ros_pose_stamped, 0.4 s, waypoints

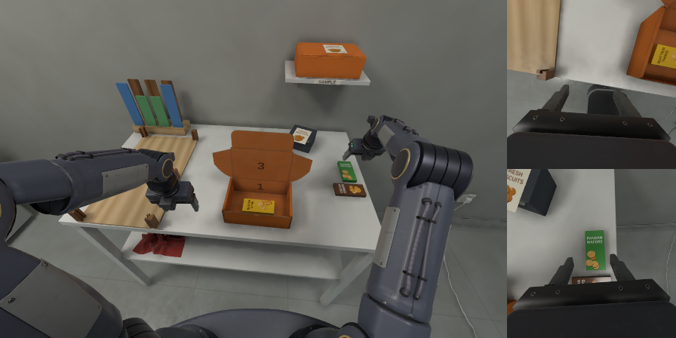R 686 -412 118, 42 -1 -91, -4 -100 0, 69. L 429 225 142, 18 0 -98, -1 -100 0, 84. Base. Head 0 45. Camera 55 -1 688, 70 0 -71, 0 -100 0
right_pose: {position: {x: 0.6856, y: -0.4121, z: 0.1179}, orientation: {x: 0.976, y: -0.020, z: 0.215, w: 0.002}}
right_gripper: {position: 0.0693}
left_pose: {position: {x: 0.4289, y: 0.2251, z: 0.1422}, orientation: {x: 0.996, y: -0.003, z: 0.089, w: 0.001}}
left_gripper: {position: 0.0842}
base: {forward: 0.0000, left: 0.0000, turn_left: 0.000}
head: {pan: 0.000, tilt: 0.787}

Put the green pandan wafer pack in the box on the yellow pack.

right_pose: {position: {x: 0.6922, y: -0.4229, z: 0.0681}, orientation: {x: 0.975, y: -0.038, z: 0.217, w: 0.010}}
left_pose: {position: {x: 0.4288, y: 0.2252, z: 0.1422}, orientation: {x: 0.996, y: -0.003, z: 0.088, w: 0.001}}
head: {pan: 0.002, tilt: 0.787}
